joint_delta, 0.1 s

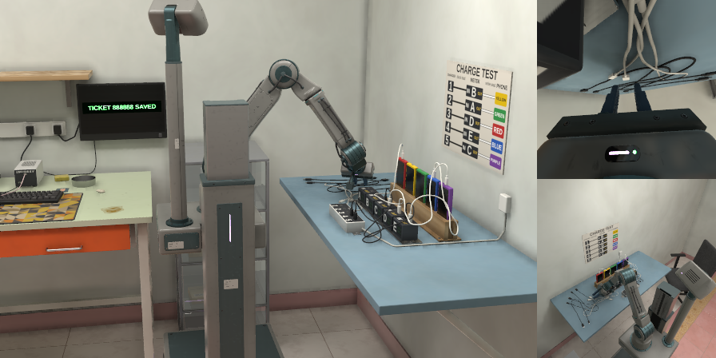R joints 97 31 -11 114 76 57 45, 84 -523 46, 68 -37 -64, 48 88 1, 27. Torso joints 410. Base. Camera -2159 248 670, 95 -18 -25, -19 -98 0

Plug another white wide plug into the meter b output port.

R493504504498509491501498 B500500500
